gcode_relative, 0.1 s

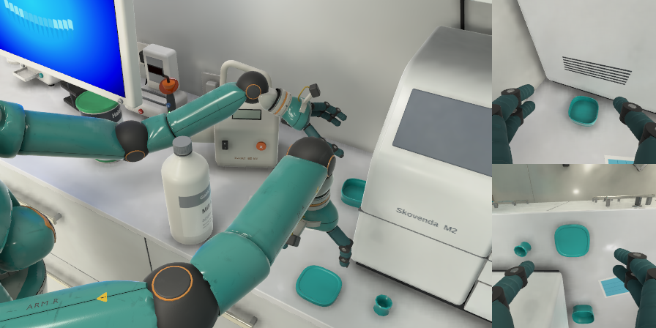R 638 -37 139, 15 6 -99, -71 70 -6, 101, tips 0 -60 146, 12 58 147, -12 58 147. L 799 246 177, 82 -28 -50, -38 -92 -11, 100, tips 0 59 146, 12 -58 147, -12 -58 147. Camera 381 -546 801, 18 75 -63, 97 -24 0

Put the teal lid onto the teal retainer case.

T1 G91 G1 X0.0 Y0.1 Z-9.9 A0.0 B0.0 C0.0 S100.7
T2 G91 G1 X0.0 Y0.2 Z-9.6 A0.0 B0.0 C0.0 S100.1
